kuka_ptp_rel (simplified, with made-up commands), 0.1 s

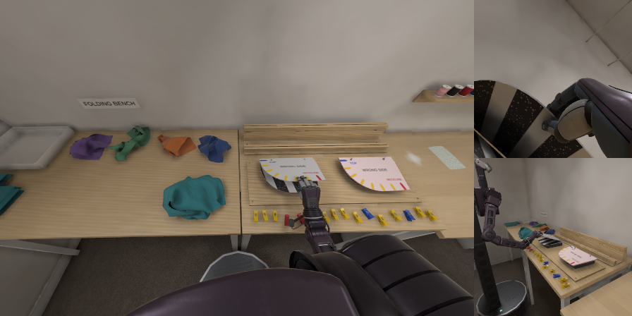R joints -28 17 11 90 16 48 0, 372 -326 116, 96 -17 -23, 25 7 97, 0, tips 13 32 103, 19 42 104, 5 41 105, -8 36 47, -18 35 43. Torso joints 768. Base. Head -12 53. Camera 121 -18 672, 59 -12 -80, -21 -98 0

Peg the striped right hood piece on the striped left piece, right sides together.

; hold
